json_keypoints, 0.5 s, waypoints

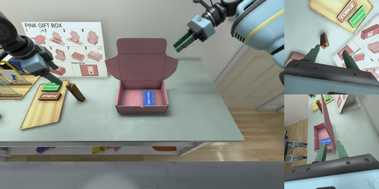R 625 -150 1049, -10 70 -70, 99 2 -12, 32. L 526 353 985, 24 0 -97, 86 47 21, 74. Base. Head 0 53. Camera 193 0 1287, 60 0 -80, 0 -100 0
{"right": {"points": [637.1, -234.0, 1133.2, 599.0, -150.2, 1051.9, 651.1, -149.2, 1045.4]}, "left": {"points": [497.8, 353.4, 1101.3, 566.8, 375.4, 994.6, 486.1, 330.7, 974.9]}, "base": [0.0, 0.0, 0.000], "head": [-0.001, 0.925]}

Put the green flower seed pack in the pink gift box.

{"right": {"points": [637.6, -234.0, 1133.0, 599.4, -150.2, 1051.7, 651.5, -149.3, 1045.2]}, "left": {"points": [597.5, 517.2, 1008.0, 646.8, 518.1, 888.8, 552.5, 515.1, 887.2]}, "base": [-0.1, -0.1, 0.000]}
